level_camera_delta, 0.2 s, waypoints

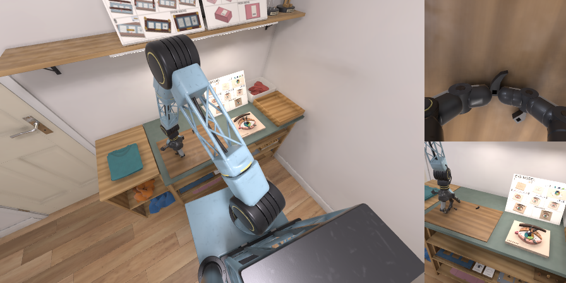R -243 886 547, 0 100 0, -61 0 79, 7, tips 0 -17 158, 30 121 160, 0 14 160, -30 125 157. Camera 904, 0 81 59, 100 0 0

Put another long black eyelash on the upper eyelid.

R500499500500500500496t500501500i500503497m500498500r500499500
